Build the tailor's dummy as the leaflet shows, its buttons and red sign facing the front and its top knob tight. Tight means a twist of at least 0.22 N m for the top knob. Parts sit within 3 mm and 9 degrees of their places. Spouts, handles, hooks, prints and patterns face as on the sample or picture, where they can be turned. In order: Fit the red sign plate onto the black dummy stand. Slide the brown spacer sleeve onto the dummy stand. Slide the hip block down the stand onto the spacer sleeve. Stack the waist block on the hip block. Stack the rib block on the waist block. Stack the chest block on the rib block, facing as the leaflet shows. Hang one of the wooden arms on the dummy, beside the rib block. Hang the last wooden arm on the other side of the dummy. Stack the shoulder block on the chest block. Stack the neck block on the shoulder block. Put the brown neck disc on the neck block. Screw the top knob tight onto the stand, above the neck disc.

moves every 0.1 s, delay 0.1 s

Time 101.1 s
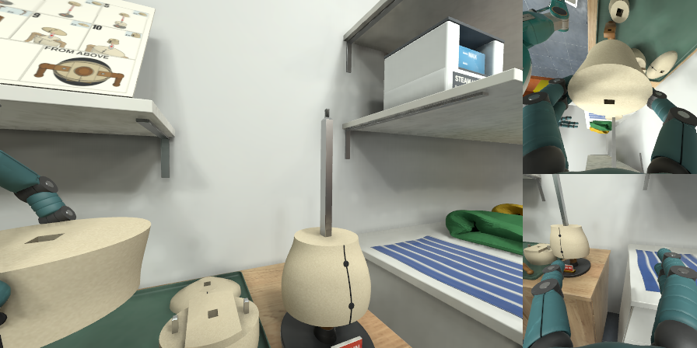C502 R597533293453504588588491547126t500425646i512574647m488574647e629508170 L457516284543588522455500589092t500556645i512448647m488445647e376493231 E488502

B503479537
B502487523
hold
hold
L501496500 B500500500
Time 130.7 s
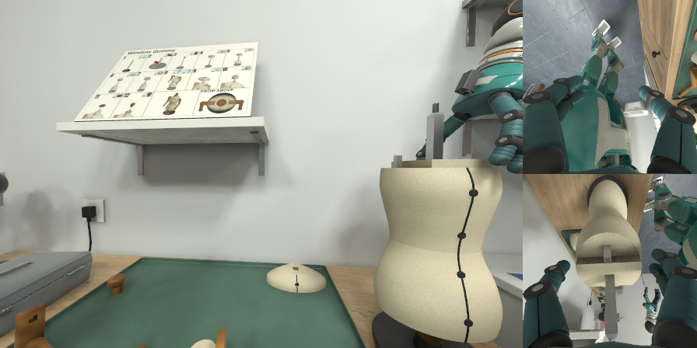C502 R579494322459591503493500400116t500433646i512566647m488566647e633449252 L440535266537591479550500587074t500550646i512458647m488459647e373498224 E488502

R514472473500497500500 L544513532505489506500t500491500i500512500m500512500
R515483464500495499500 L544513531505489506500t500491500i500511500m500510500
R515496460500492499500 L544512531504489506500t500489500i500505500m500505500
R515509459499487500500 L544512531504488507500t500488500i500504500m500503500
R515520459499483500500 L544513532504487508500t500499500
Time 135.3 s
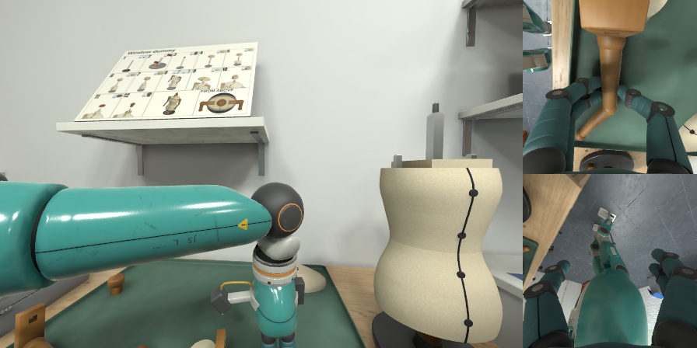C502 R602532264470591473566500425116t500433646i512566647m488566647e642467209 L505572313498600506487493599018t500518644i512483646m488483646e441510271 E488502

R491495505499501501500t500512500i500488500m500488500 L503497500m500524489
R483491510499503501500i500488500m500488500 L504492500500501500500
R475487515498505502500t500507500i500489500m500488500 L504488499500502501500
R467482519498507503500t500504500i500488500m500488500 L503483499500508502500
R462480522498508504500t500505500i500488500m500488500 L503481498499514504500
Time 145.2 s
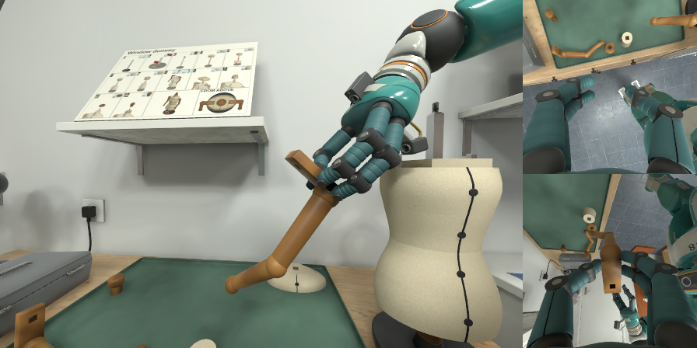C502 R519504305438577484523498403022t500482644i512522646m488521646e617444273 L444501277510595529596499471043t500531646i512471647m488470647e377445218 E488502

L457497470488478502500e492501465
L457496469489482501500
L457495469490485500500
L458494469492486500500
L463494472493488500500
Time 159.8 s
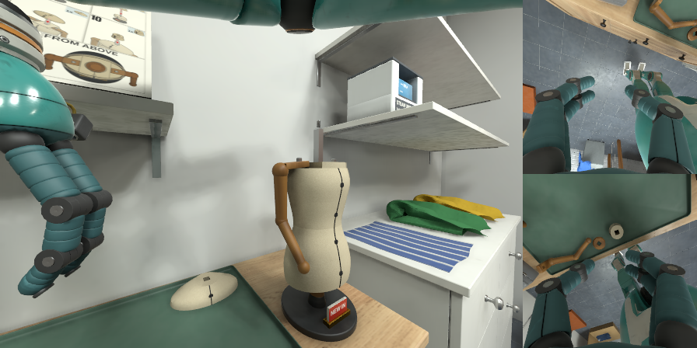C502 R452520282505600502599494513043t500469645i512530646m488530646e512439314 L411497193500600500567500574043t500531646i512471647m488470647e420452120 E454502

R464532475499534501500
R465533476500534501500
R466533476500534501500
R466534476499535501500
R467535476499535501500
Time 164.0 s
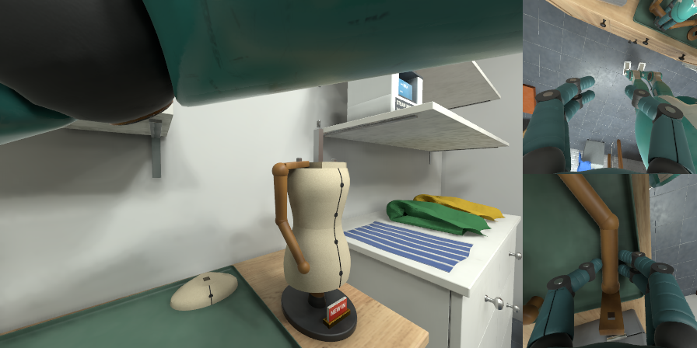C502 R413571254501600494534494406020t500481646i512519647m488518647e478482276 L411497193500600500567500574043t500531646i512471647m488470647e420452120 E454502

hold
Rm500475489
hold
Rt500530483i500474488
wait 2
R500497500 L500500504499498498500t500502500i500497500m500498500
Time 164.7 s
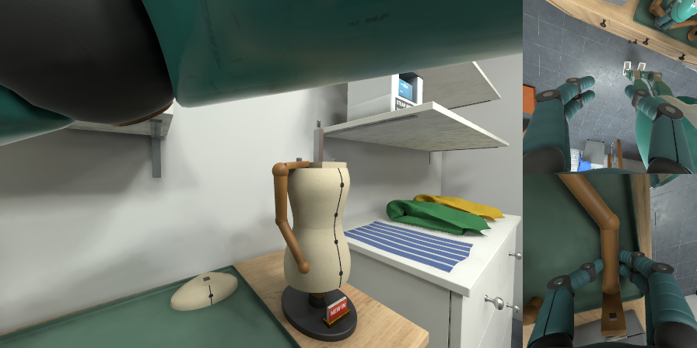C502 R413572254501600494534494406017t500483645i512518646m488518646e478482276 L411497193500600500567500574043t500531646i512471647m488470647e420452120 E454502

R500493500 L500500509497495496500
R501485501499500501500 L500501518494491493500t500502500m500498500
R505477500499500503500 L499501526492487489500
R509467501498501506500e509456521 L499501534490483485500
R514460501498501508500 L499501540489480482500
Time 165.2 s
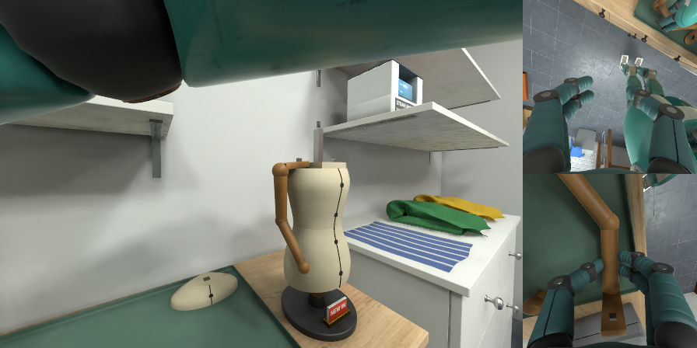C502 R414566254499600494534494406017t500484645i512518646m488518646e479475280 L411497200511599493557500582047t500532646i512468647m488469647e412450130 E454502

R518454501497502511500 L499501541490479480500
R522453500496502513500 L499502541492478479500
R523451500496502513500 L499502540494478479500
R524451499496502513500 L500502540496478479500
R523451499496502513500 L499503540498478478500
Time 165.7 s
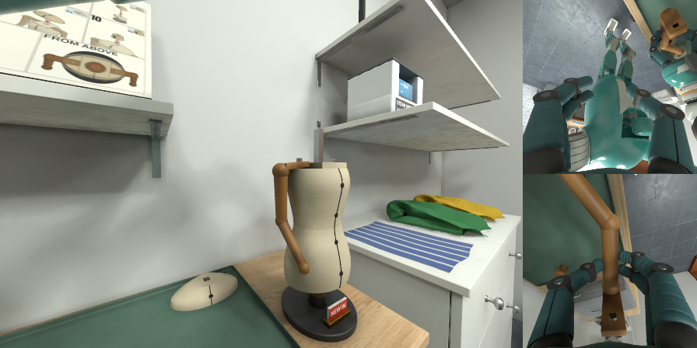C502 R423542255478597489532496405017t500484645i512518646m488518646e491445292 L411498222551586489521500598047t500533646i512468647m488468647e401451155 E454502

R523453500497502513500 L499503539500479478500
R521459500497501512500 L501503537501480479500e495512515
R517465499497501510500 L503503534502481481500e496513509
R512476500498501506500 L505505528503484485500e496513504
R507485500500501504500 L505505521503489489500
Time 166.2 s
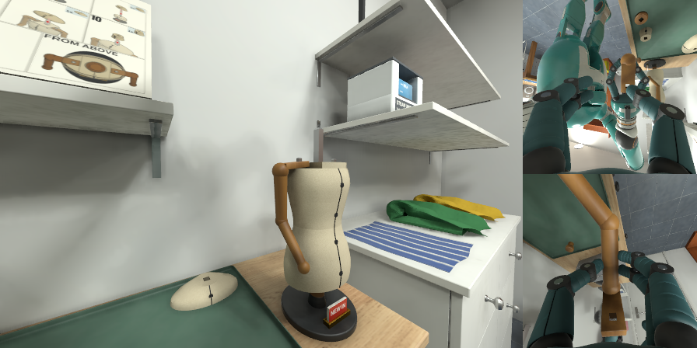C502 R434516255454587484529498404017t500484645i512518646m488518646e513418293 L413499244581557516480501598047t500533646i512468647m488468647e397460167 E454502

R503494500 L505505512502494494500
L505502505501497498500
R500500500
L501501500
hold
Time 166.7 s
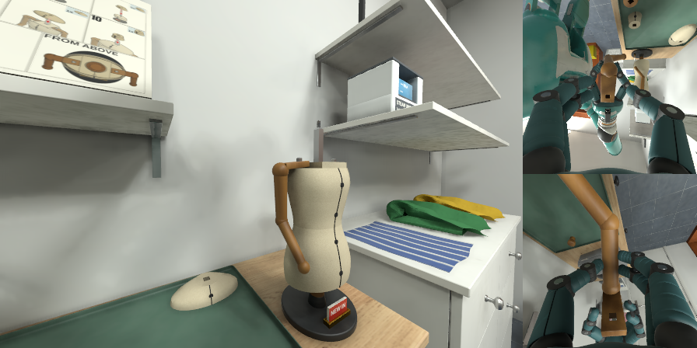C502 R435514255452586484529498404017t500484645i512518646m488518646e514416291 L415500249583550524472500596047t500533646i512468647m488468647e396462167 E454502

hold
L503501501
Rt500530484m500474488 L506503501501501501500
L511506502501501502500
L515509503
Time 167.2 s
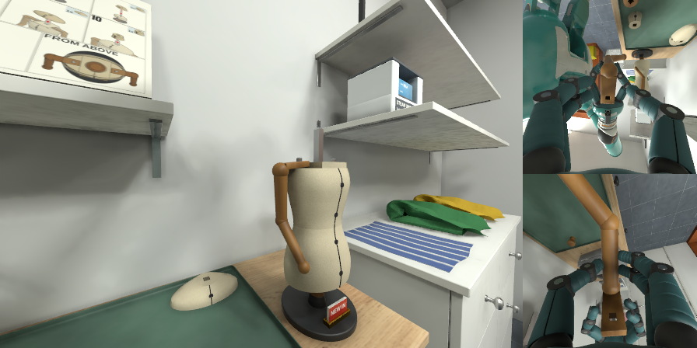C502 R435514255452586484529498404017t500484645i512518646m488518646e514416291 L416501249583550524472500596047t500533646i512468647m488468647e396462167 E454502

L517510503500500501500
L515509503
L510506503
L505504502
L502502501
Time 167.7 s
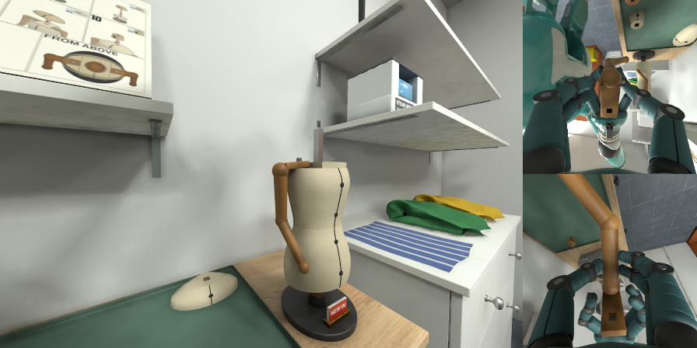C502 R435514255452586484529498404017t500483645i512518646m488517646e514416291 L424505251582552524473499596047t500533646i512468647m488468647e396462166 E454502

hold
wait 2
Lt500494500i500505500m500505500
hold
Lt500494500i500505500m500505500
Lt500494500i500505500m500505500
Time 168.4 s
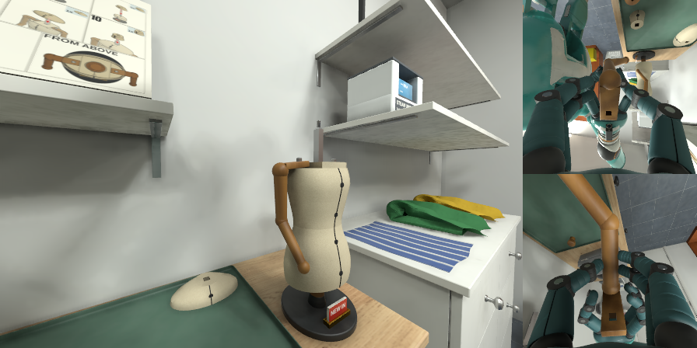C502 R435514255452586484529498404017t500483645i512518646m488517646e514416291 L424506251582552524473499596040t500529646i512471647m488471647e396463166 E454502

Lt500494500i500505500m500505500
Lt500494500i500505500m500505500
Lt500494500i500505500m500505500
Lt500499500i500505500m500505500
Li500499500m500505500
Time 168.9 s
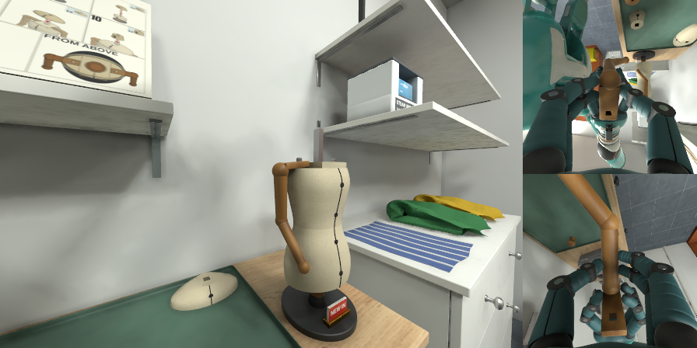C502 R435514255452586484529498404017t500484645i512518646m488518646e514416291 L424506251582552524473499596027t500521646i512477647m488478647e396463166 E454502

Lt500491497i500505498m500505498
Lt500478491i500514495m500513495
Lt500468484i500523491m500521491
Lt500467482i500525490m500524489
Li500526490m500525489
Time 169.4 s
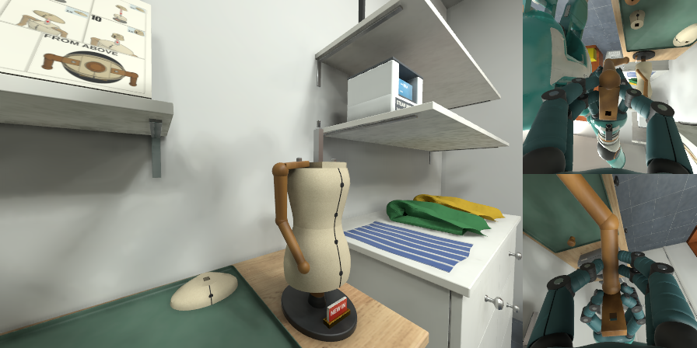C502 R435514255452586484529498404017t500484645i512518646m488518646e514416291 L424506251582552524473499596023t500519645i512478646m488480647e396463166 E454502

Lt500469483
R500500500499500500500
hold
hold
Rt500516494i500486496m500486495
Rt500499500i500499500m500499500
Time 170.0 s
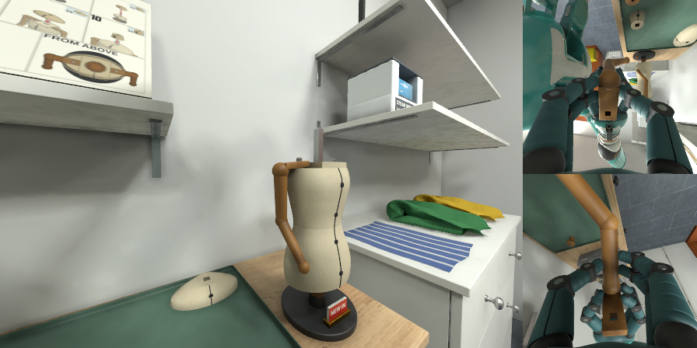C502 R435514254452586483529498404017t500484645i512518646m488518646e514416292 L424506251582552524473499596022t500518645i512478646m488480646e396463166 E454502

Rt500499500i500501500m500501500
Rt500498500i500503500m500503500
Rt500498499i500504499m500504499
Rt500492500i500508500m500508500
Rt500489500i500507500
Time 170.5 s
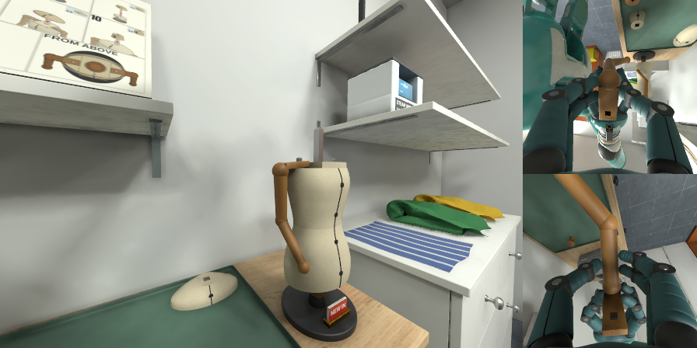C502 R435514255452586483529498404025t500480645i512521647m488521646e514416292 L424506251582552524473499596022t500518645i512478646m488480646e396463166 E454502

Rt500492500
Rt500497500
hold
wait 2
R501497501
R503494502
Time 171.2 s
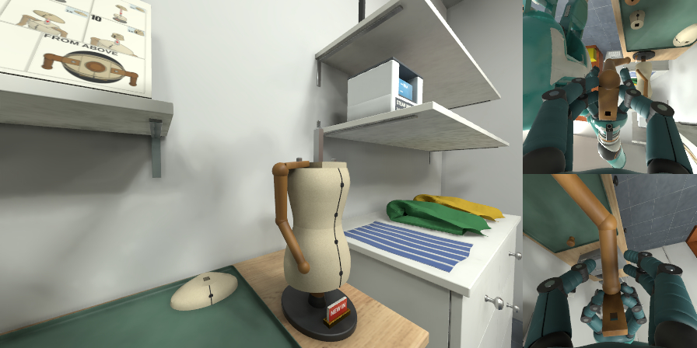C502 R435514254452586483529498404039t500471645i512527647m488527647e514416292 L424506251582552524473499596022t500518645i512478646m488480646e396463166 E454502

R508487503
R513481505
R520476511
R527474517
R534475523
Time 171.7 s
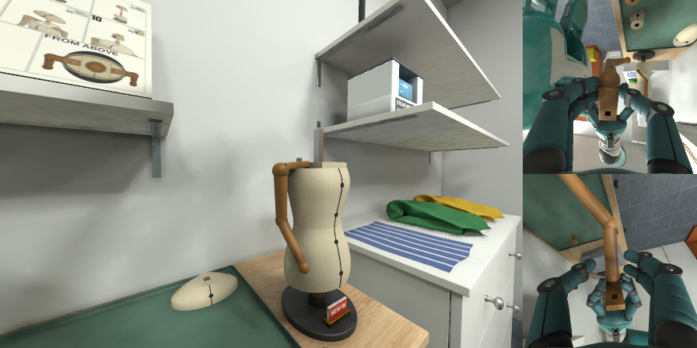C502 R442504258452586483529498404039t500471645i512527647m488527647e528414300 L424506251582552524473499596022t500518645i512478646m488480646e396463166 E454502

R538478527
R540480528
R540480527501500500500
R541480527
R542480527
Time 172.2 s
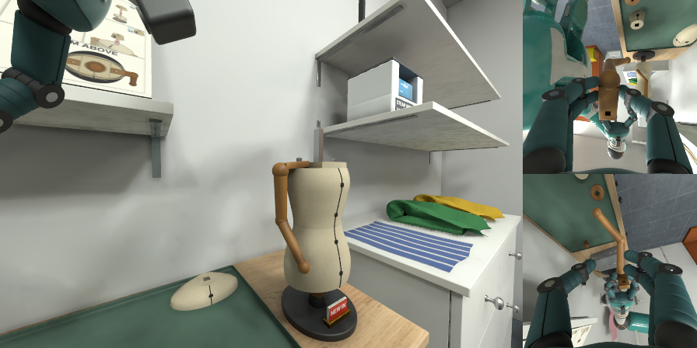C502 R460494271451586484529498404039t500471645i512527647m488527647e552416311 L424506251582552524473499596022t500518645i512478646m488480646e396463166 E454502

R542482527
R542484528
R543487529 Lt500470484
R543489529
R544490529
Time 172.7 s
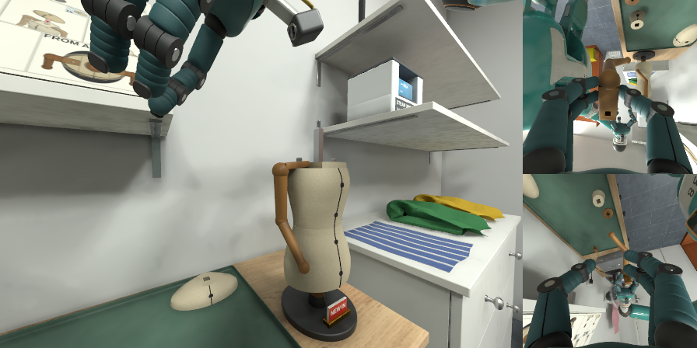C502 R483484286451586484529498404039t500471645i512527647m488527647e583430318 L424506251582552524473499596022t500518645i512478646m488480646e396463166 E454502

R544491529
R545493527
R547495524
R549497520
R551499517
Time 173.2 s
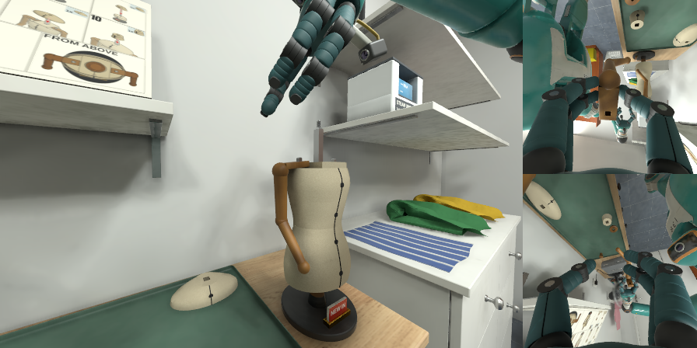C502 R508480301451586483529498404039t500471645i512527647m488527647e608452315 L424506251582552524473499596022t500518645i512478646m488480646e396463166 E454502

R552499515
R551499514
R545500513e520526477
R538500511e516517479
R527499508
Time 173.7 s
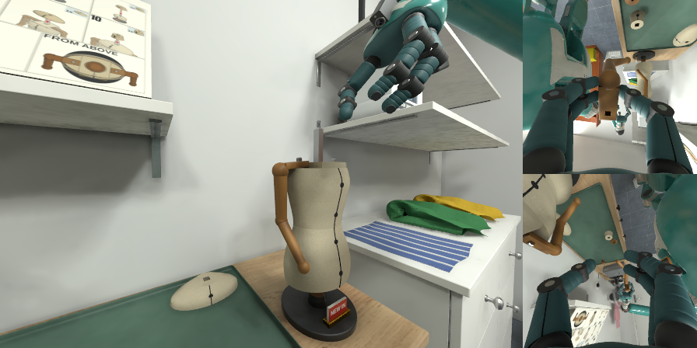C502 R534480308451586483529498404039t500471645i512527647m488527647e622473304 L424506251582552524473499596022t500518645i512478646m488480646e396463166 E454502

R517499505 L501499500
L504497498
R502500501 L508492494
L515483489
L522475484
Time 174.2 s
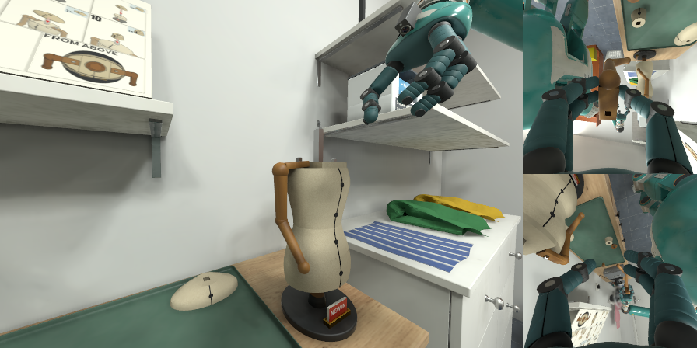C502 R543480311452586483529498404039t500471645i512527647m488527647e625477300 L427504250582552524473499596022t500518645i512478646m488480646e397461162 E454502

L529469481i500526489m500526488
L532466478
L530467479
L526472482e510486480
L519481488
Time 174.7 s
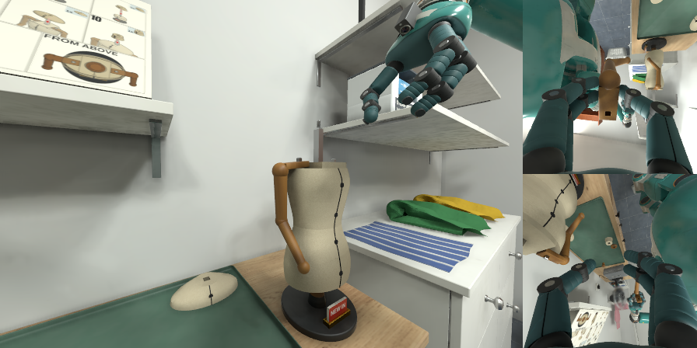C502 R543480311452586483529498404039t500471645i512527647m488527647e625477300 L440488240582552524472499596022t500518645i512478646m488480646e401455151 E454502

L511488493
L505495497
L501498499
hold
hold
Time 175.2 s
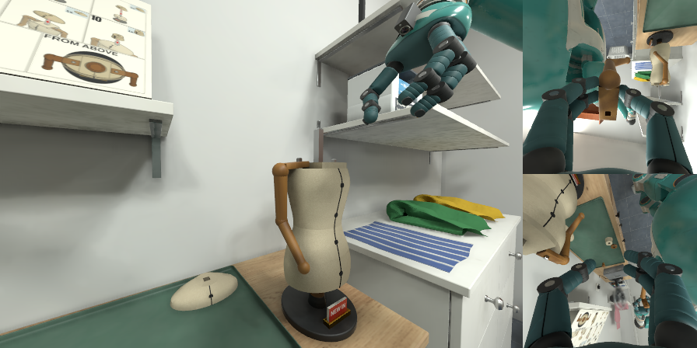C502 R543480311452586483529498404039t500471645i512527647m488527647e625477300 L446483237582552524473499596022t500518645i512478646m488480646e403452147 E454502

hold
B500498500
B499496499
B499492497
B499489496
B498486496
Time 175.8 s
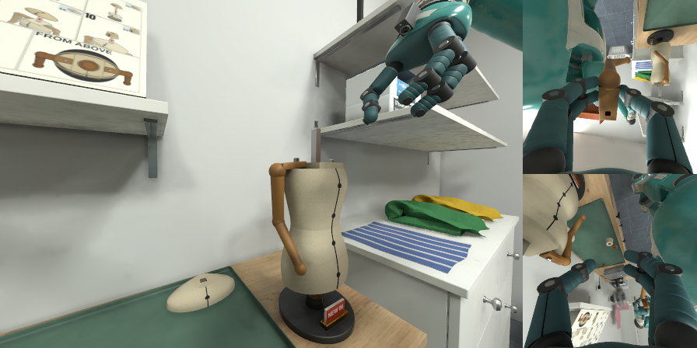C502 R543480311452586484529498404039t500471645i512527647m488527647e625477300 L446483237582552524473499596022t500518645i512478646m488480646e403452147 E454502

B497483495
B497481494
B497478492
B497475492
B497473491
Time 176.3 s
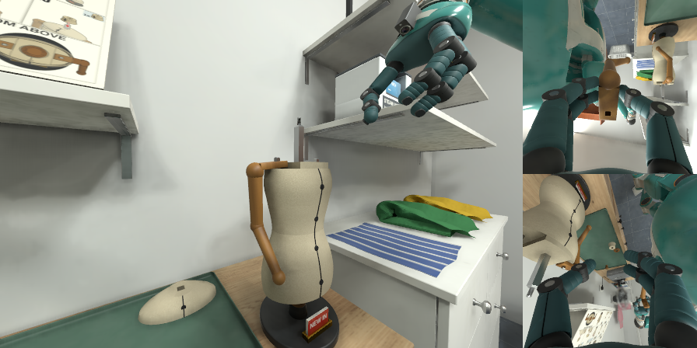C502 R543480311452586484529498404039t500471645i512527647m488527647e624477300 L446483237582552524473499596022t500518645i512478646m488480646e402452146 E454502

B496471491
B495468490
Lt500471485 B495466489
B495465488
B495464488
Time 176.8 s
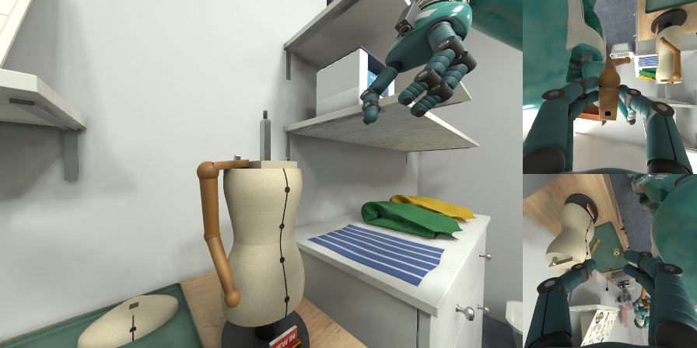C502 R543480311452586484529498404039t500471645i512527647m488527647e623477299 L446483237582552524473499596022t500518645i512478646m488480646e402452146 E454502

B495463488
B495462488
B495461487
B495460487
B494460487
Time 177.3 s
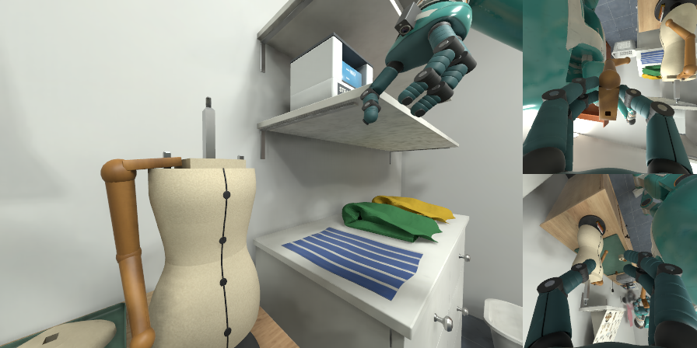C502 R543480311452586484529498404039t500471645i512527647m488527647e625477300 L446483237582552524473499596022t500518645i512478646m488480646e403452148 E454502

B494460487
B494460487
B495461488
B495462488
B495463488
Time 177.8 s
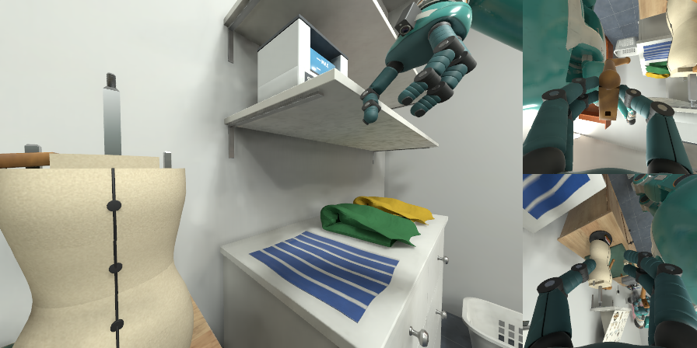C502 R543480311452586484529498404039t500471645i512527647m488527647e623477299 L446483237582552524473499596022t500518645i512478646m488480646e402452146 E454502

B495464488
B495465489
B495467489
B496469490
B496471491
